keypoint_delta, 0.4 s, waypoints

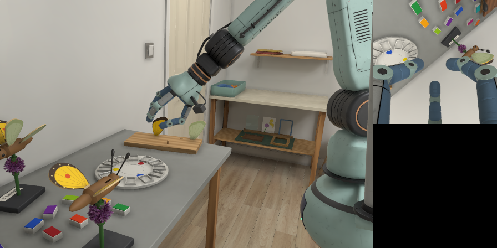R -73 222 796, -67 74 6, -74 -66 -8, 38, tips 0 -27 147, 24 14 147, -23 14 147. Base. Camera 1299, 1 29 96, 100 -4 0

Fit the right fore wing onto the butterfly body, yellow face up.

R498493619534518475523527525t500500500i500499500m500499500
